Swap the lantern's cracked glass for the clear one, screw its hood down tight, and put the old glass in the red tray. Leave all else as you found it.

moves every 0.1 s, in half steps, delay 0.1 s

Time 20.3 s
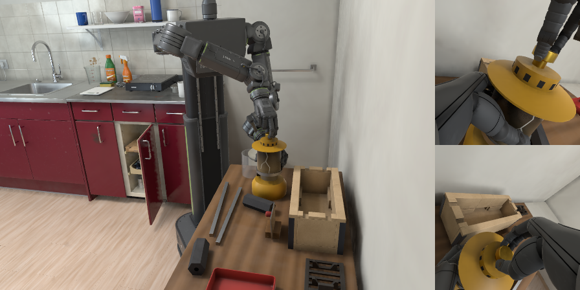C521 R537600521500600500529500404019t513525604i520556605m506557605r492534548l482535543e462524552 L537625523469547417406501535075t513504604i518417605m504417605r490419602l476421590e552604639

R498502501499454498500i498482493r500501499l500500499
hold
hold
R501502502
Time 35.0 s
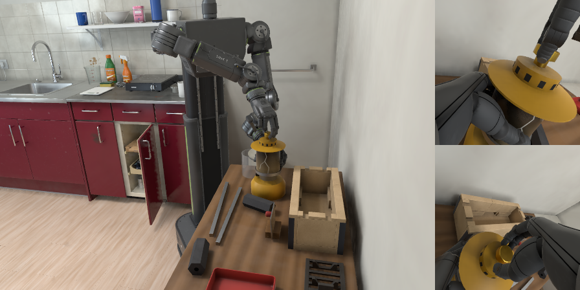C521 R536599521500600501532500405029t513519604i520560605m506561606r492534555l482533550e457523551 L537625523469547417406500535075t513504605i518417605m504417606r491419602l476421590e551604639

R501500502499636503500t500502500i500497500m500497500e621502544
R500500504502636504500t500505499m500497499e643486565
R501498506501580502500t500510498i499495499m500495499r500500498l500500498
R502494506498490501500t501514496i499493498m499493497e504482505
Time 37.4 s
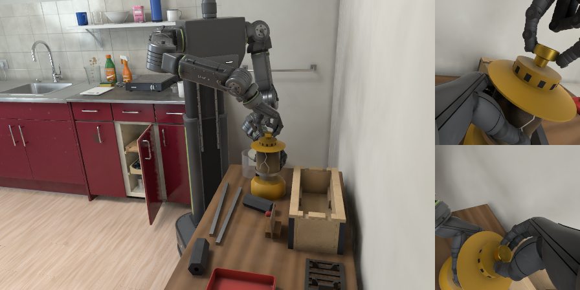C521 R535599521498600499600502498026t514521604i521559605m505559605r492535548l482534544e450536550 L537625523469547417406500535075t513504605i518416605m504417605r490419603l476421590e551603639

R501498506501590497500t500499500e528406510
R499498507502592499500t499499500r500500503l501499503e520460507
R500498504502604499500t498499500i499500500r500499503
R502496499498618496500 Lr500503500
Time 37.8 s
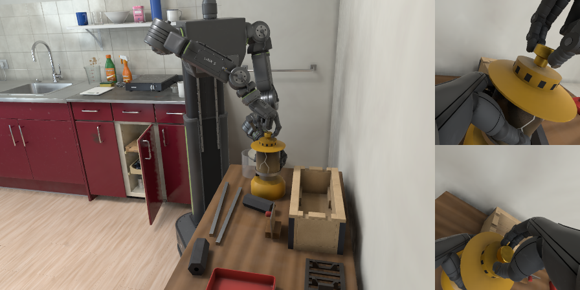C521 R535599522498600501582502443028t514520604i521560605m506561605r492534550l482533545e452520551 L537625523469547417406500535075t513504605i518416605m504417605r490419602l476421590e551604639

R504498498497628497500r500500502l500500501e554536505
R504498500497634499500r500500502l500500501
R503498501498636501500m500498500l500500501e599528523
R502498504499638503500t500504500i500496500m500496500r500500503l500500503e617506539
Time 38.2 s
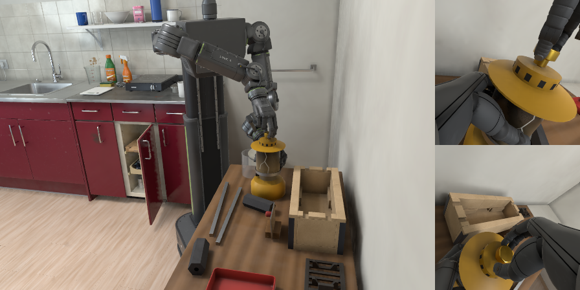C521 R536599521501600501519501402028t513519604i520560605m505560605r492534553l482533547e459524552 L537625523469547417406500535075t513504605i518416605m504417605r490419602l476421590e551604639

R500502504499638503500t499500500i500499500m499500500e638490558
R502500506499602503500t500505499i500498499m500498499e617482559
R502496506498516501500t501509498i499496499m500496499r500500498l501500498e531482517
R500494504500434500500t501513497i499493499m500494498e446486475
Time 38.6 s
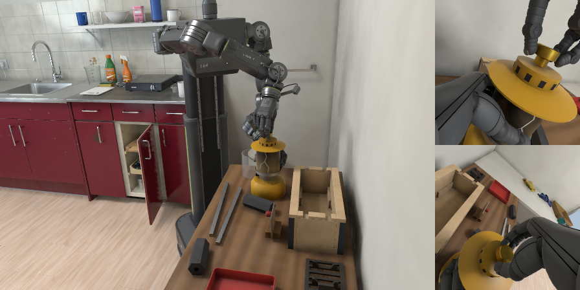C521 R536599521500600500450500414024t513522604i520558605m505559605r492534555l482533550e480523560 L537625523469547417406500535075t513504605i518416605m504417605r490419602l476421590e551604639

R495496504502384499500m500493498e393494452 Lr499504501
R495496504502368499500t500511497i499492498m500491497r500500498l500500498e377520451
R497496503500366500500t500512497i499492498r500500498
R499496503499366498500r500500498l500500498
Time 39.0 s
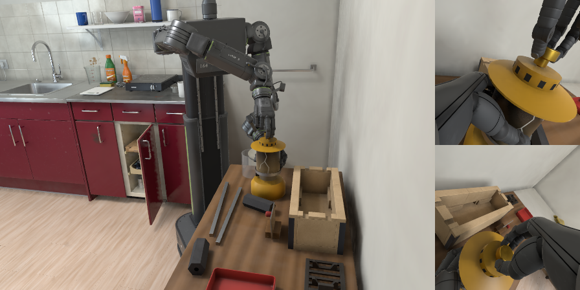C521 R536599522499600501514501401021t513524604i520558605m505558605r492534552l482533547e467522554 L537625523469547417406500535075t513504605i518416605m504417605r490419603l476421590e551604639

R497498503499370498500r500500498l500501498
R496498502499384498500 Lr500503500
R498496501499424498500r500500498l500501498e472500497
R500496500499464498500
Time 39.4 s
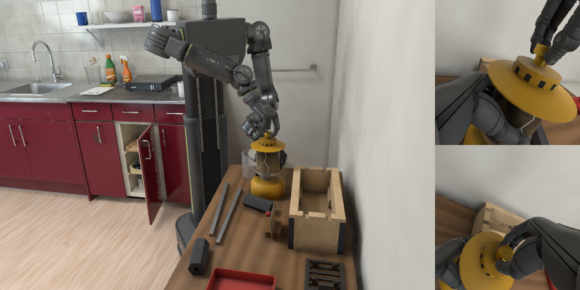C521 R535599522499600500579501438021t513524604i520557605m505558605r492534550l482534545e451524550 L537625523469547417406500535075t513504604i518416605m504417605r490419602l476421590e551604639

hold
Rr500501499l500501499
hold
hold
hold
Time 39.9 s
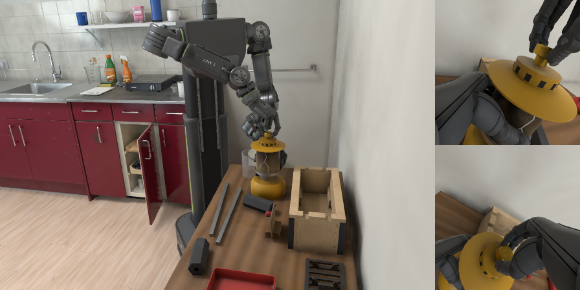C521 R536599522500600500584500445021t513524604i520557605m505558605r492535547l482535543e450524550 L537625523469547417406500535075t513504605i518416605m504417605r490419602l476421590e551604639

R501496502m500493498r499501499
R503496501
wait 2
R502496504500494500500
R498496505500466500500
R498496505500436500500
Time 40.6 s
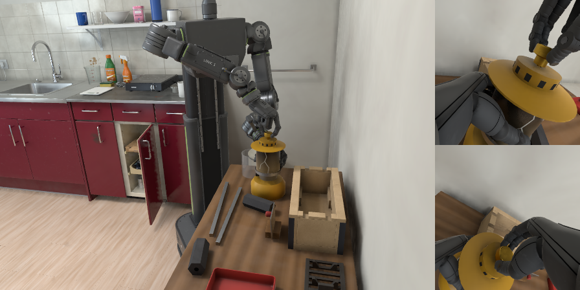C521 R536599522499600500585500448021t513523604i520556605m505558605r491535547l482535543e450524550 L537625523469547417406500535075t513504605i518416605m504417605r490419602l476421590e551604639

R497496503500412500500
R497496503500396500500
R496496502499386498500
R498496501501376497500
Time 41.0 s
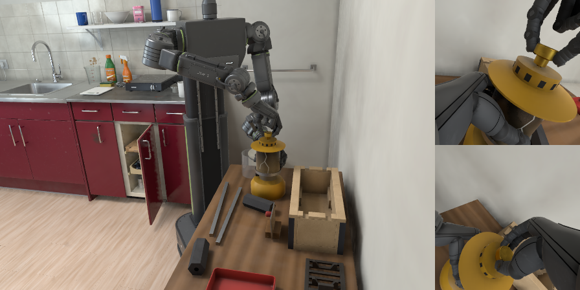C521 R535599521498600500600502499021t513524604i520557605m505558605r491535547l482535543e447533550 L537625523469547417406500535075t513504604i518416605m504417605r490419602l476421590e551604639

R499498503501380497500t500511497i500495499m500494498r500501500
R500496504501448497500t500504499i500498499m500498499
R501496506499536498500t499499500i499500500m500501500r500499500e464486492
R498496505498598501500t500499500i500502500m500502500r500499500
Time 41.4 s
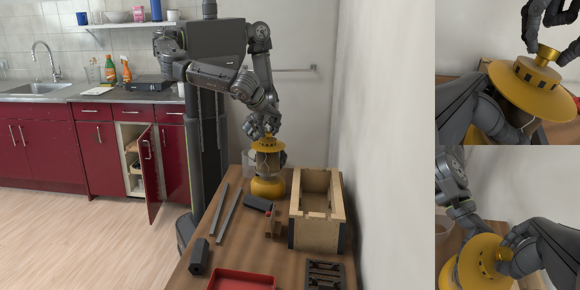C521 R535599521500600500588500548022t513522604i520557605m505558605r491536547l482535543e460544552 L537625523469547417406500535075t513504604i518417605m504417605r490420602l476421590e551604639

R496498506498618501500t500499500i500503500m500503500
R499498507499614498500t500498500m500502500
R501500508500604496500i500502500m500501500
R501500508501598497500t500499500i500501500e505440502
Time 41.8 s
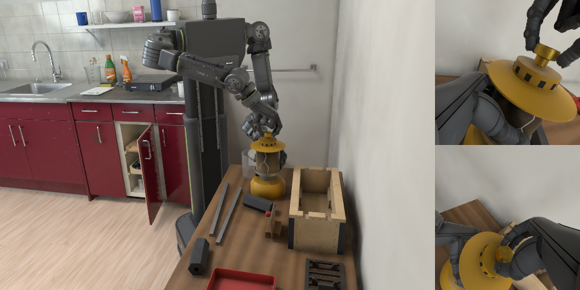C521 R535599522498600499598502481027t512521605i520560605m505561606r491535547l482535543e447534550 L537625523469547417406500535075t513504604i518416605m504417605r490419602l476421590e551604639

R501500506501606497500e518482501
R502498504499620498500i500499500
R502496499497632497500
R502496499497638499500m500497499e581512511
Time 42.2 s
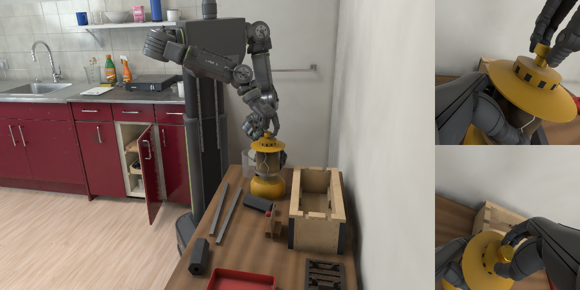C521 R535599523499600501565502424030t512520604i520561605m505564606r491535547l482535543e449527550 L537625523469547417406500535075t513504604i518417605m504417605r490419602l476421590e551604639

R503498501497638499500i499498500e603496521
R502500504498636501500t500502500i499500500r500499506l501498505e628480534
R502500504499636503500i499499500r500499508l501498507e641474550
R499498503500632504500t501507498i500496499m500496499r500499506l500499505e645468569
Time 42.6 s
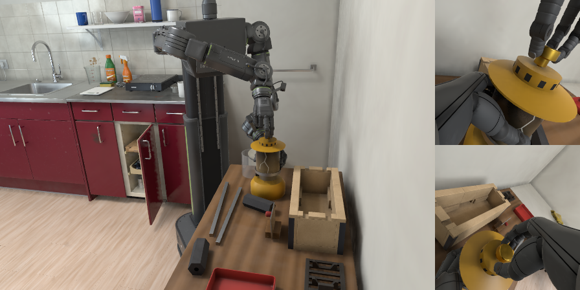C521 R536599522501600501477501403028t513521604i520561605m505561605r492534552l482533547e471525555 L537625523469547417406500535075t513504604i518417605m504417605r490419602l476421590e551604639

R500494504499562503500t501511497i500493499m500494498r500501500l500501500
R502492504498472501500t501513496i499492498m500494498r500500498l500500498e488480497
R499494503500402500500t501510497r500500498l501500498e420480465
R497496503502374499500t501510497i499491498m500494498r500500498l500500498e384498454
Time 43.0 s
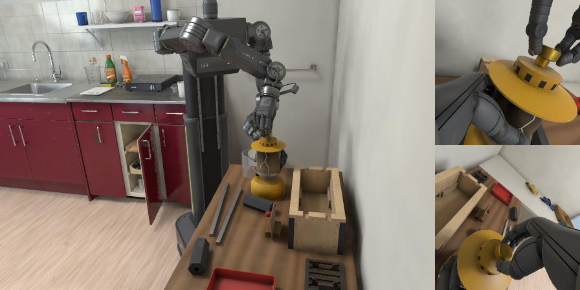C521 R536599522499600500464500407021t513526603i520561605m505559604r492534553l482534547e479521559 L537625523469547417406500535075t513504604i518416605m504417605r490419602l476421590e551604639

R498496505502366499500r500500498e369530454
R498494505499366498500r500500498l500500498
R499494503499366498500i499491498r500500498l500501498
R498496505501368497500 Lt499484501r499504501
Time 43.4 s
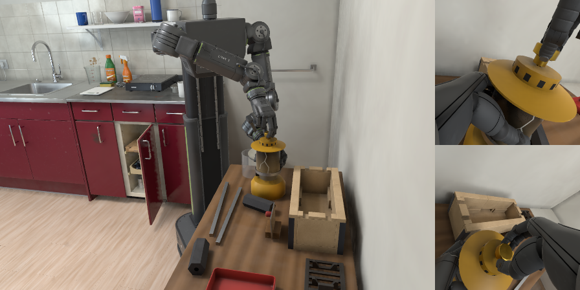C521 R535599522499600500544501410021t512526603i520560605m505559604r492534550l482534545e458524551 L537625523469547417406500535075t513504604i518416605m504417605r490419602l476421590e551605639

R500496504501378497500r500501498l500501498
R501496502501392497500
R502496499499400498500
R502496499501398497500e497578499
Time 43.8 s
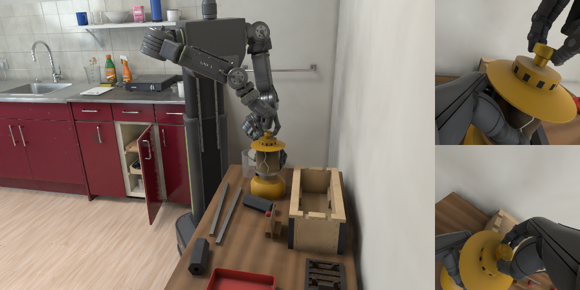C521 R535599522498600500593502463021t511526603i520560605m505559604r492535548l482535543e448526550 L537625523469547417406500535075t513504604i518417605m504417605r490419603l476421590e551605639

R501496502501390497500t504510497r500501499
R502496504504380498500
R502496506504372498500
R503496507503424497500t501505499i499496499m500498499e576524515
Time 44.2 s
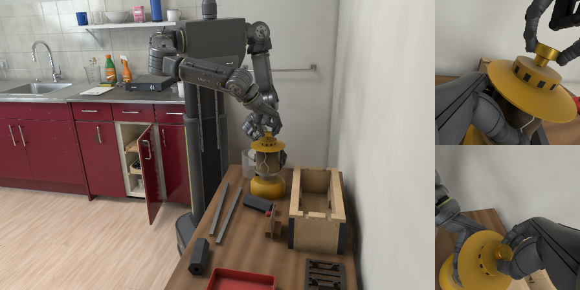C521 R535599521498600499595502531021t513525603i520560605m505558604r492536547l482535543e451539550 L537625523469547417406500535075t513504604i518417605m504417605r490420603l476421590e551605639

R502496510503512497500t499500500i500501500m500501500r500499500e488494498
R497496508500588500500t499500499m500502500e421464484
R497496508500622500500t500501499i500503500m500502500
R499498509501622497500e458400494
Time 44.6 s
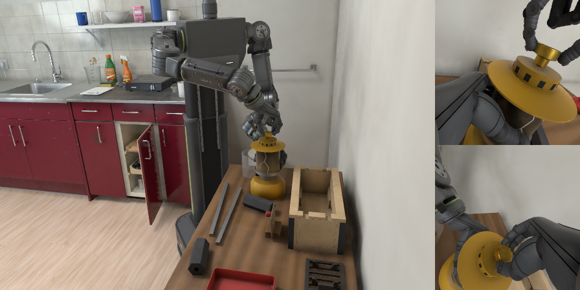C521 R535599521498600499598502522024t512523603i520560605m505560604r492535547l482535543e453540551 L537625523469547417406500535075t513504604i518417606m504417606r490420603l476421590e551604639

R502498510502608495500e501386502 Lt499483502m499505500r500502500
R499498509503594497500i500499500e523406508
R499500507502594499500i500498500m500499500e519464505
R500500504502610499500t501497501i500501500m500501501r500499506l501498505
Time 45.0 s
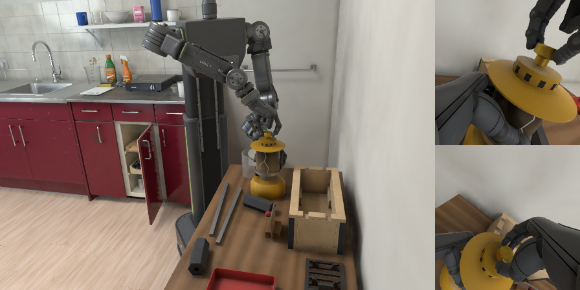C521 R535599522499600500591501458025t512523603i520561605m505561604r492535547l482535543e449522550 L537625523469547417407500535075t513505604i518417606m504418605r490420603l476421590e551604639

R502498499497626499500t501495501i500499500m500498501r500499508l501498507
R502496499497636497500
R502496499497638499500m500495500l500500503e590516516
R503498501498638501500e605512527
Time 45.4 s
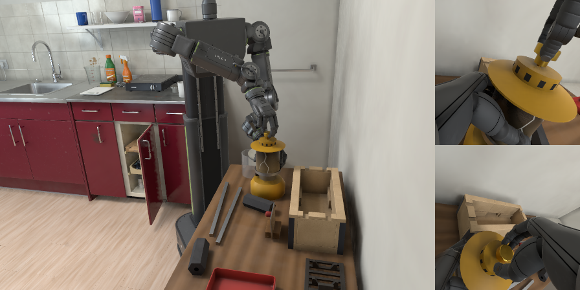C521 R535598522500600501536501407030t513519604i520561605m505562606r492534555l482533549e456523551 L537625523469547417406500535075t513504604i518417605m503418605r490420602l476421590e551604639

R501500502499636503500t500504500i500501500m500499499e623508539
R500502504499636503500e636494557
R501500506499616503500e623488565
R502494506498572501500t500501500i500498500m500498500
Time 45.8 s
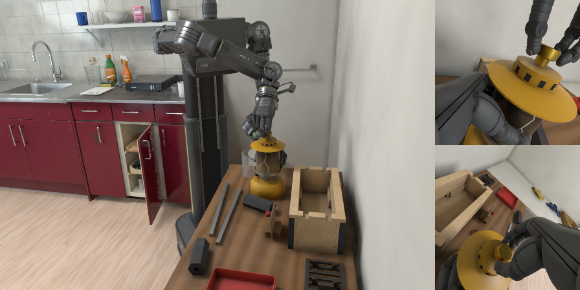C521 R535599522500600500456501410026t513522604i520561605m505560605r492534555l482533550e475523557 L537625523469547417406500535075t513504604i518417605m503418605r490420602l476421590e551604639

Rt500505499i500495500m500495499r500500499l500500499
Rt500499500i500501500m501500500r500500501l500500501
Rt500503499i500498499m500498499r499500500l500499500
Rt501509498i499496499m500496499r500500498l500500498
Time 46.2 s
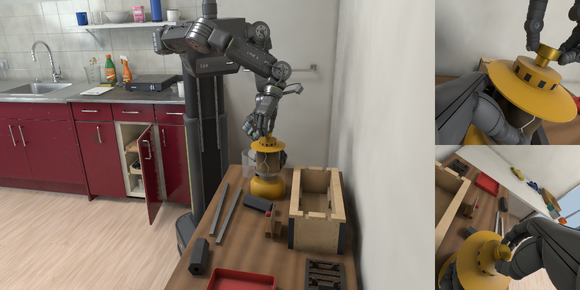C521 R536598522500600500438500422025t513523604i520561605m505560605r492534555l482533550e485522563 L537625523469547417406500535075t513504604i518417605m503417605r490420602l476421590e551604639

Rt501513497i499493499m500494498l501500498
Rt501511497m500494498r500500497l501500498
R499500503i499492499m500493498l501500498
Rt501510497r500500498
Rr500500498l500500498
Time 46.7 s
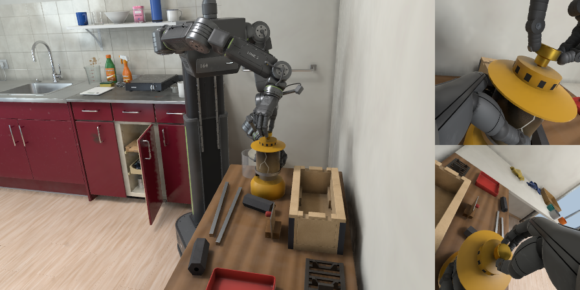C521 R536598522500600500438500422021t513526604i520560605m505558605r492534551l483533546e485522563 L537625523469547417406500535075t513504604i518417605m503417605r490420602l476421590e551604639

Rt501511497r500500498l500500498
Lm500505500r499503500
Ri499492498r500500498l500501498
R499502503500496500500
R500502500500460500500e468496481
R499500498500414500500e425494458
R499500498500380500500r500501499l500501499e390496447
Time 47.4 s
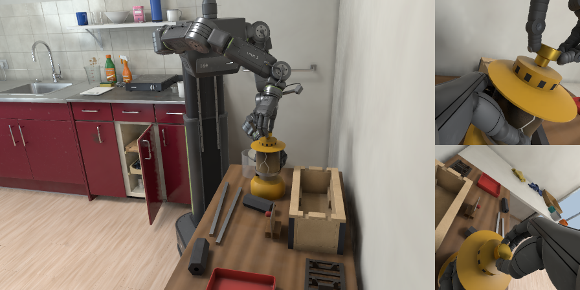C521 R536599522500600500443500418021t513526604i520560605m505558605r492533549l482534544e484522562 L537625523469547417407500535075t513504604i518417605m504417605r490420602l476421590e551604639

R499500498502366499500e372516446
R500500500502364499500e370526456
R500500500499364498500
R501500502499368498500i500494499r500501499e410506482
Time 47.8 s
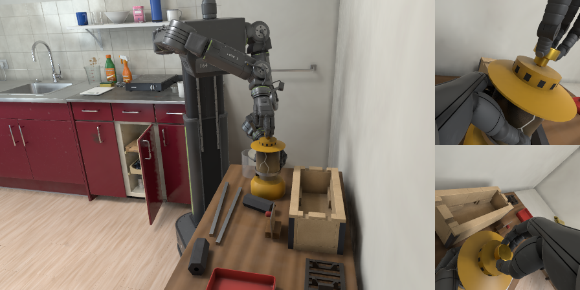C521 R535599522499600501516501401021t512526604i520559605m505558605r492534548l482535543e463523553 L537625523469547417406500535075t513504605i518416605m503417605r490419602l476421590e551604639

R502500504499372498500
R502500504501382497500
R503500501501392497500
R502500499498400496500
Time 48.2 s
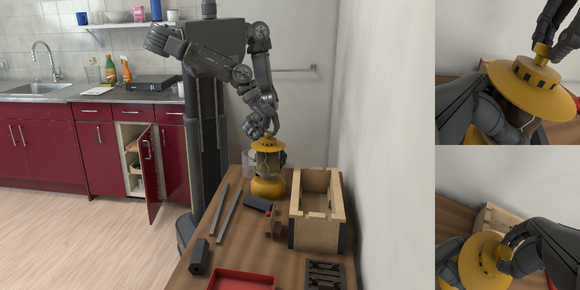C521 R535599522498600501581502441021t511526604i520559605m505558605r492535547l482535543e450523550 L537625523469547417406500535075t513504605i518416605m503417605r490419602l476421590e551604639

R502500499499398498500e495582498
R501500502499392498500t503513496r499501500
R503500503501382497500
R503500501503376497500
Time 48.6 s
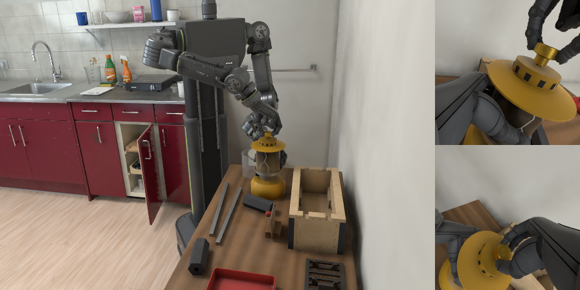C521 R535598521498600499600502500021t513525604i520559605m505557605r492535547l482535543e448535550 L537625523469547417406500535075t513504605i518416605m503417605r490419602l476421590e551604639

R502500506503410497500t501507498i499497499m500497499
R501500506501492497500t499500500i500499500m500499500e507500501 Lt497484501m501505500r499504501
R499500507500570500500t499499500i500501500m500501500
R496500506500614500500t499500500i500502500m500503500
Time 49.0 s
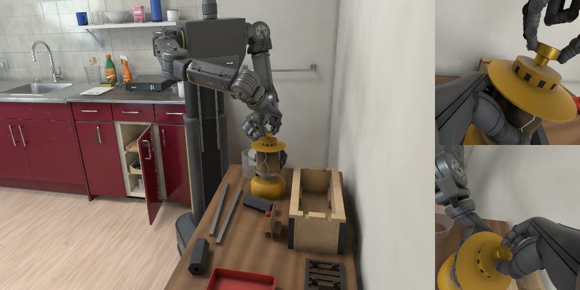C521 R536599521500600499587501549022t514523604i520559605m505557605r491536547l482535543e459542552 L537625523469547417406500535075t513504604i518417605m504417605r490420602l476421590e551604639

R497500508501622497500t500499500i500502500e445410489 Le498500496
R501498508500610496500
R501498508500596496500e521388508
R499498507503588497500i500499500m500499500e525432509
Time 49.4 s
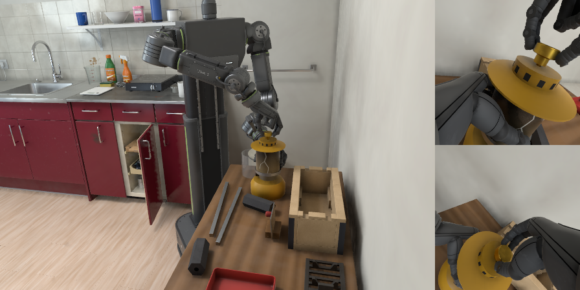C521 R535599521499600499597501474026t512522604i520561605m505560605r491536547l482535543e450523550 L537625523469547417406500535075t513504604i518417605m504417605r490419603l476421590e551604639

R501498506502600499500i500498500e519482505
R501498502499614498500
R504496498497628497500
R504496498497634497500m500497499
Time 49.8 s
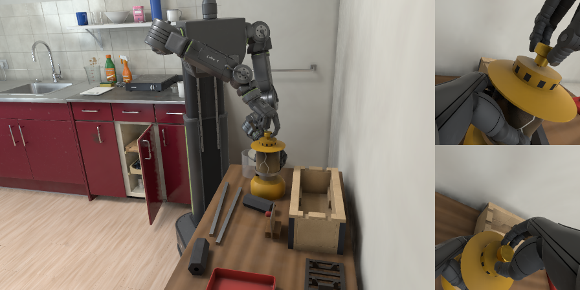C521 R535599522499600501570502429027t512522604i521560605m505562605r491536547l482535543e453521551 L537625523469547417406500535075t513504604i518417605m504417605r490420603l476421590e551604639

R503496501497638499500
R502500504500638500500t500501500i499498500m500498500r500498508l500498507e611518531
R502500504501638502500t500499500i499496500m500496501e625500549
R500500504501626502500t501500500i499500500m500501501e633484562
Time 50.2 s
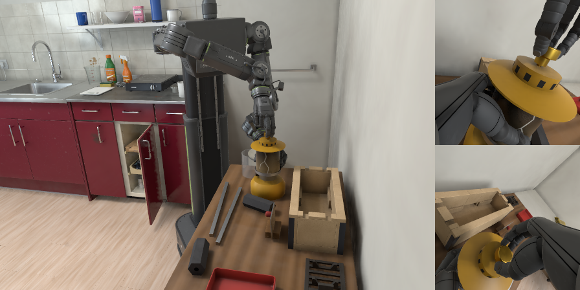C521 R536599522501600500495500400025t512522604i520559605m505559605r491535549l482534544e467525554 L537625523469547417406500535075t513504604i518417605m504417605r490420603l476421590e551604639

R500498504499552503500t501506499i500499500m500499500 Lt498483502i499507501m500505501r500503500
R500494504498464501500t501512497i499496499m500496498r500500498l501501498e479482492
R497496503500398500500t501514496i499493498m500494497
R495496504502372499500m500493497e385506451
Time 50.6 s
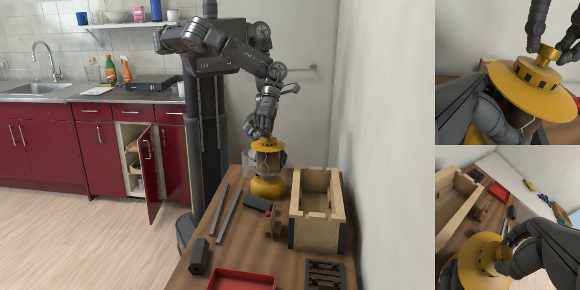C521 R536599522500600500458500409022t513524604i520559605m505559606r491534554l482533549e479521559 L537625523469547417407500536075t513505604i518417605m504417606r490420602l476421590e551604639

R497496503502366499500t500513496i500492498r500500498l501500498e369532454
R497496503500366500500m500493498r500500498
R496496502499366498500t500512497r500500498l500500498
R497496503500370500500r500500498l500500498
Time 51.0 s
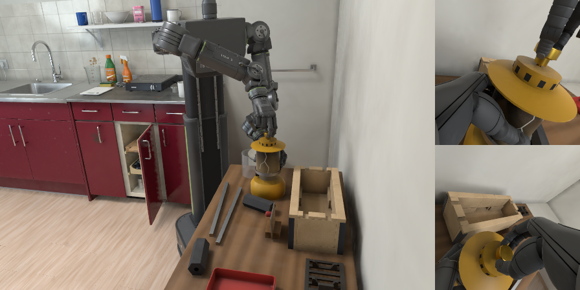C521 R536599522499600501536501407021t513525604i520558605m505559605r491534551l482533546e458523551 L537625523469547417406500535075t513504605i518417605m504417606r490419602l476421590e551604639

R498496501501380497500
R499496498501392497500m500491497r500501498l500501498
R501496497500398496500
R501496497499396498500e500580500
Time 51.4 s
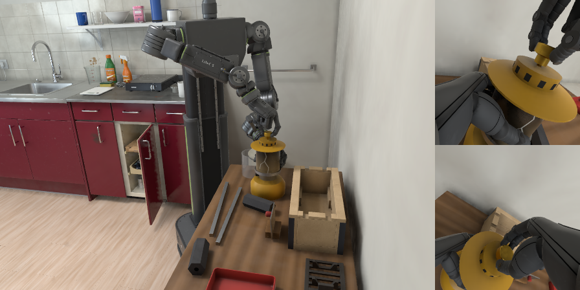C521 R535599522498600500590502457021t512525604i521558605m505559605r492534549l482534544e448526550 L537625523469547417406500535075t513504605i518417605m504417606r490420602l476421590e551604639

R501496497501390497500
R502496499501380497500t501513496m500493498r500501499l500501499
R502498499501374497500t500512496i498494499m500494498
R502498504501432497500t500505498i499497499m500497499
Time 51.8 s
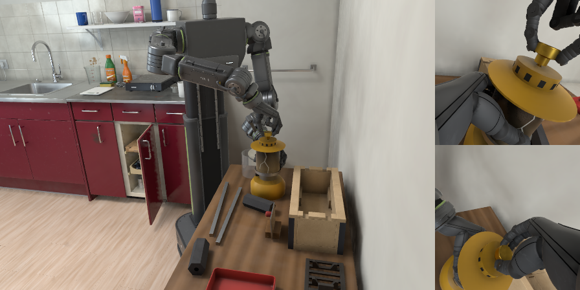C521 R535599521498600499597502523021t514524604i521557605m505558605r492535548l482535543e452540550 L537625523469547417406500535075t513504605i518417605m504417606r490419602l476421590e551604639

R501496506501520497500t499500500i500499500m500501500r500499501l500499501e478488494
R498498505500592500500t499500500i501501500
R496498506500622500500t499500500i500503500m500503500
R499498507501618497500t500499500m500503500e458404494 Lt499484501m499506500r499504501
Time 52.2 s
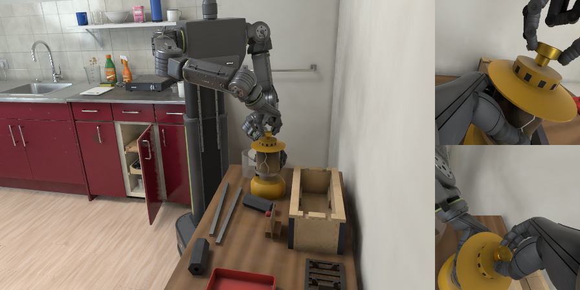C521 R535599521498600499598502519024t513522604i521559605m505559605r492534548l481534543e449537550 L537625523469547417406500535075t513504605i518416605m504417606r490419602l476421590e551605639

R501498508500604496500i500502500
R501498506501594497500i500501500m500501500e523410508
R500498504501572497500t500498500i500499500m500499500r500500502l501499502
R501496502501544497500r500500503l501499503
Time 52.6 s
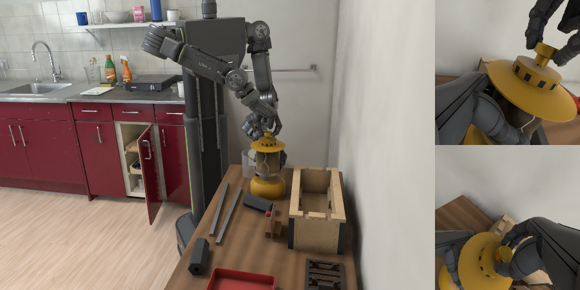C521 R535599522499600500593501463027t513521604i521561605m505561605r492534548l481534543e450522550 L537625523469547417406500535075t513504604i518416605m503417606r490420603l476421590e550604639

R501496502499518498500r500500503
Rl500500502
Rt500499500r500500502
Rl500500501
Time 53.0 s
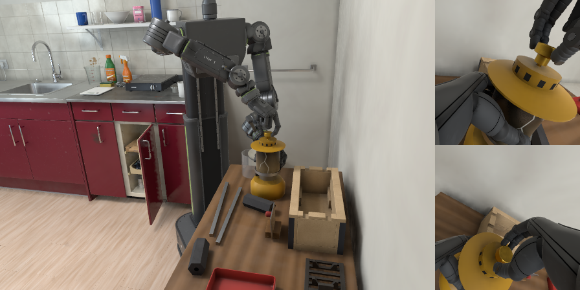C521 R535598522500600500584500446028t513520604i520559605m505561605r492534552l482533547e451520551 L537625523469547417406501535075t513504604i518417605m503417606r490420603l476421590e551605639

R501500502501524502500e498524496
R501502502501566502500
R501502502500604500500
R503498501497626499500
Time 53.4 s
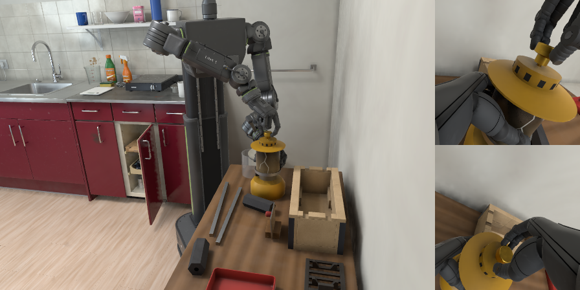C521 R535599522499600501575501434029t513519604i521559605m505561605r492534553l482533547e451522550 L537625523469547417406501535075t513504604i518417605m503417606r490420603l476421590e551604639

R503498503497634499500e588514517
R503498503497636499500i499500500m500498500e605508527
R502500504498636501500t499504500i499496500m500495500r500500502l500500503e619500540
R502502504499636503500t500503500i499499500m500499500e636492559
